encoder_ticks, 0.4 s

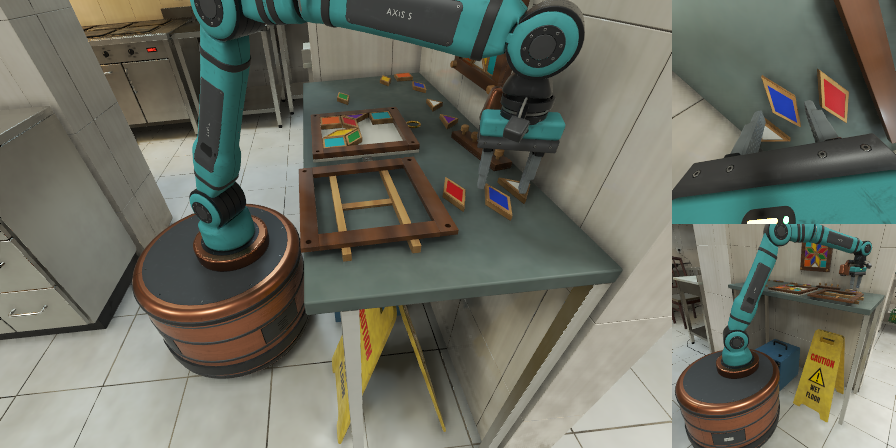R joints 35 20 80 0 80 -102, 715 -457 906, 0 0 -100, -92 40 0, 56. Camera 396 -921 1232, 4 78 -63, 99 -10 -6
2446,2276,2956,2050,2957,892,56

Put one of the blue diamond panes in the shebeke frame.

2445,2277,2961,2050,2950,893,56
